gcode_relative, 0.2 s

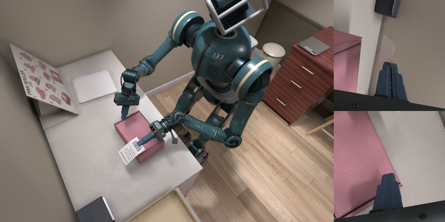R 537 -79 141, 47 30 -83, 88 -22 42, 0. L 548 88 142, 97 -4 -23, 23 -1 97, 0. Base. Camera 737 460 977, -39 -44 -81, -79 61 5

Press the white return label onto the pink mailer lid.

T1 G91 G1 X0.0 Y0.0 Z0.0 A0.0 B0.0 C0.0 S0.3
T2 G91 G1 X-40.9 Y-24.2 Z-1.8 A0.4 B0.4 C0.3 S0.0
